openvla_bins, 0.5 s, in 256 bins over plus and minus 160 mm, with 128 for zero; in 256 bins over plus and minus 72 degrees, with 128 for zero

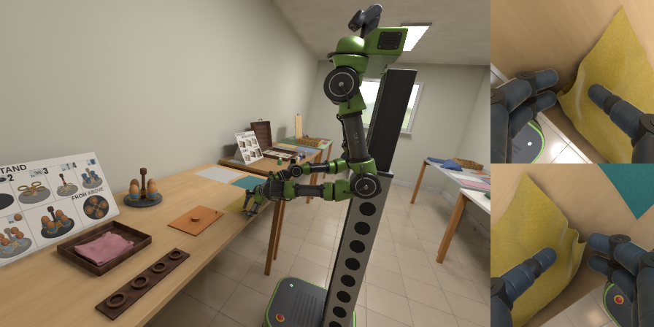R 107 182 1395, -55 73 41, 79 29 54, 29, tips 0 -24 145, 12 22 146, -12 22 146. L 5 234 1177, -54 73 42, -26 -62 74, 28, tips 0 24 146, 12 -22 146, -12 -22 146. Base. Camera 1381, 11 -96 -26

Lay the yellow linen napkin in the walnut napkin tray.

130 122 129 128 127 127 61 128 128 128 128 128 128 128 130 128 124 122 118 127 130 128 63 128 130 128 128 126 128 128 126 128 128 128 128
